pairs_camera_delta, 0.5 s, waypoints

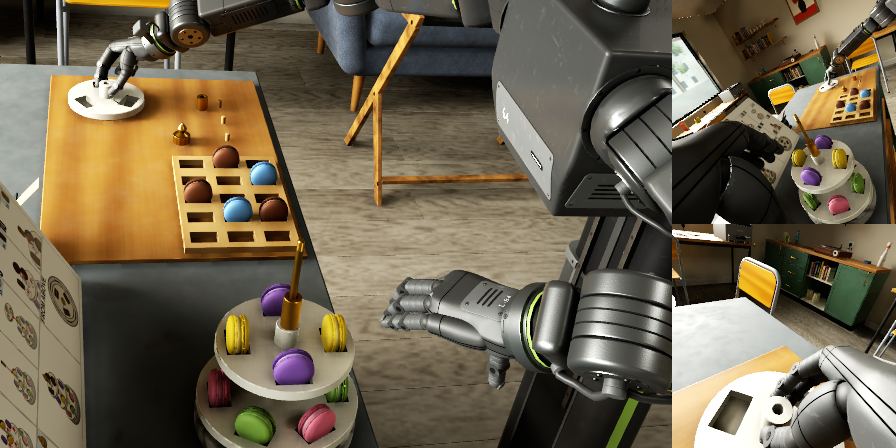R -405 -244 1586, -49 85 19, -66 -51 56, 20, tips 13 22 105, 20 54 106, 6 55 105, -8 34 55, -18 33 49. L 100 100 772, -17 55 82, 74 62 -26, 81, tips 13 10 103, 18 -89 104, 3 -90 105, -11 -90 102, -24 -88 86. Base. Camera 804, 14 -81 -57

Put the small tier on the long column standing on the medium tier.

R: position x=+12 y=-28 z=-34 rotation rx=+0.6 ry=-3.6 rz=-2.6 grip=-16 thumb thumb_x=+1 thumb_y=+13 thumb_z=-3 index index_x=-1 index_y=-7 index_z=-2 middle middle_x=-1 middle_y=-6 middle_z=-2 ring ring_x=+0 ring_y=+0 ring_z=-4 little little_x=+1 little_y=+0 little_z=-4 | L: position x=+0 y=+0 z=+0 | base forward=+0 left=+0 turn_left=+0.0
